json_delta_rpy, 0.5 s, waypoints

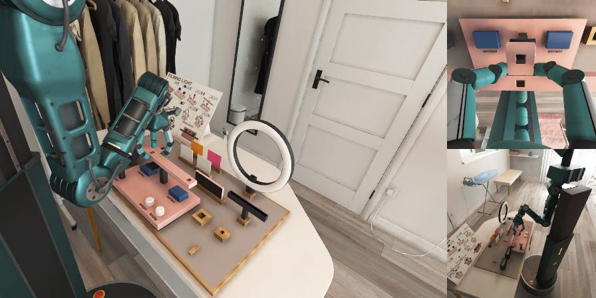R 178 260 183, 0 1 -100, 24 -97 -1, 39, tips 0 -29 152, 22 13 152, -25 14 152. Base. Camera 311 -393 595, 12 85 -51, 99 -7 11

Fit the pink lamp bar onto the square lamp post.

{"arm": {"position": {"x": -0.7, "y": -2.9, "z": -2.8}, "rotation": {"roll": -0.2, "pitch": -0.1, "yaw": 0.0}, "grip": 0.17, "thumb": {"thumb_x": 0.0, "thumb_y": 11.9, "thumb_z": -4.0}, "index": {"index_x": -15.8, "index_y": -9.1, "index_z": -7.6}, "middle": {"middle_x": 16.8, "middle_y": -9.9, "middle_z": -7.0}}, "base": {"forward": -0.1, "left": 0.0, "turn_left": 0.1}}
